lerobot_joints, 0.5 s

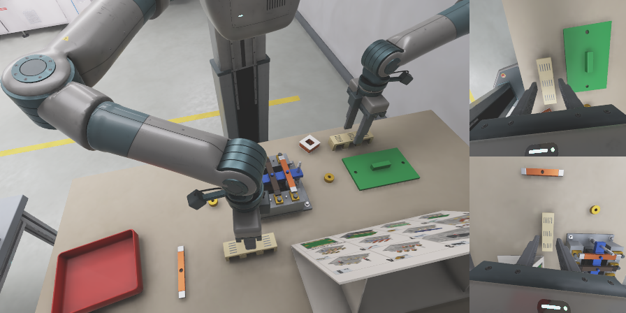R joints 83 42 -99 96 -97 76 -18, 627 -253 104, 0 0 -100, -96 30 0, 45. L joints 75 44 -105 130 -116 78 -10, 421 188 52, 0 0 -100, 99 -17 0, 56. Torso joints 827. Base. Camera 851 -314 676, -61 15 -78, 34 94 -9
{"right_j1.pos": 83.3, "right_j2.pos": 42.1, "right_j3.pos": -99.5, "right_j4.pos": 95.9, "right_j5.pos": -96.8, "right_j6.pos": 76.2, "right_j7.pos": -17.7, "right_grip.pos": 35, "left_j1.pos": 74.7, "left_j2.pos": 44.1, "left_j3.pos": -105.2, "left_j4.pos": 129.7, "left_j5.pos": -115.7, "left_j6.pos": 77.9, "left_j7.pos": -9.9, "left_grip.pos": 44, "t1.pos": 826.8, "forward.pos": 0.0, "left.pos": 0.0, "turn_left.pos": 0.0}

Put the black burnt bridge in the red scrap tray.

{"right_j1.pos": 86.2, "right_j2.pos": 42.7, "right_j3.pos": -96.9, "right_j4.pos": 106.9, "right_j5.pos": -95.8, "right_j6.pos": 81.6, "right_j7.pos": 21.1, "right_grip.pos": 23, "left_j1.pos": 76.3, "left_j2.pos": 39.0, "left_j3.pos": -102.7, "left_j4.pos": 131.6, "left_j5.pos": -112.6, "left_j6.pos": 81.6, "left_j7.pos": -4.4, "left_grip.pos": 44, "t1.pos": 826.7, "forward.pos": 0.1, "left.pos": 0.0, "turn_left.pos": 0.0}
